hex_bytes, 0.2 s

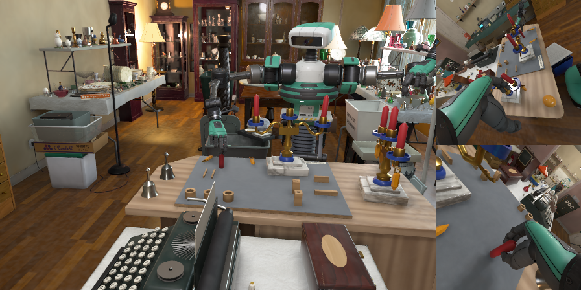R 16 510 1432, 0 100 0, 21 0 -98, 15, tips 15 32 124, 23 63 125, 6 60 125, -10 40 61, -21 40 55. L 814 237 1399, 4 100 1, 95 -4 32, 76, tips 15 -1 124, 24 -92 125, 6 -93 125, -10 -40 66, -21 -39 59. Base. Camera 609, 0 32 95, 100 0 0

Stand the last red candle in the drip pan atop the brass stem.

7FF8027B8800800800FF08008008008008008008008008008018007F480080080080080080080080080034E800800800800800800800800800800800800800800800800800800
